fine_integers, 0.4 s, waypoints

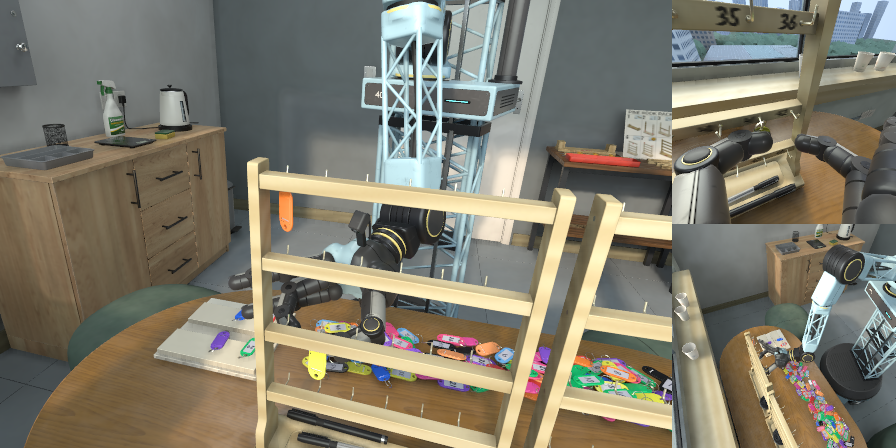R 874 205 904, 94 -9 -32, -10 -100 0, 26, tips 0 -26 158, 30 125 157, 0 23 160, -30 125 157. Camera 1211 454 1227, -79 -49 -37, -54 84 4
87393,20550,90438,25002,-1214,17993,2578,0,-2588,15807,3034,12465,15705,0,2320,16001,-3034,12458,15697

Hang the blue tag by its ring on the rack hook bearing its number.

86841,21340,90461,25012,-1219,17983,2629,0,-2577,15808,3034,12412,15751,0,2331,15993,-3034,12448,15708
